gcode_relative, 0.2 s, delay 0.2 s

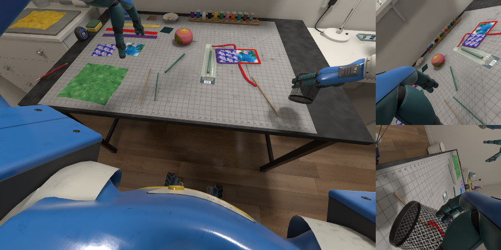R 590 -330 923, 50 9 -86, -16 99 1, 74, tips 15 2 125, 21 91 125, 4 90 125. L 466 261 1074, 0 0 -100, -100 0 0, 96, tips 15 12 123, 21 -106 124, 4 -106 125. Base. Camera 118 15 1291, 48 12 -87, 23 -97 0

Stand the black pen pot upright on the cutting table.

T1 G91 G1 X3.8 Y-37.9 Z-2.8 A1.3 B-8.4 C0.3 S58.7
T2 G91 G1 X0.0 Y-0.4 Z0.1
